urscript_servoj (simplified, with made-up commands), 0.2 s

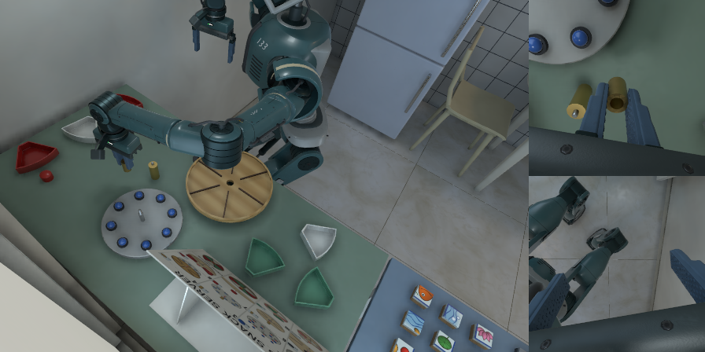R joints 136 24 -100 124 131 -76 28, 262 -38 241, 0 2 -100, 90 -44 -1, 110. L joints 108 53 -114 88 -78 81 -88, 506 322 104, 0 -1 -100, 87 -50 1, 20. Torso joints 324. Base. Camera 266 925 870, -16 -58 -79, -99 8 14
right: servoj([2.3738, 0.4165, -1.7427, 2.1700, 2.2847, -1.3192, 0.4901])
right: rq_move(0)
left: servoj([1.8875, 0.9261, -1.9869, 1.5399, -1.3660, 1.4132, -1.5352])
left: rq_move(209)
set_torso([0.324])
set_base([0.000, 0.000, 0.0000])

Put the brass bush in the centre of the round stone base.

left: servoj([1.9465, 1.0520, -1.9922, 1.5206, -1.3795, 1.4842, -1.6714])
left: rq_move(254)
set_base([0.000, 0.000, -0.0003])
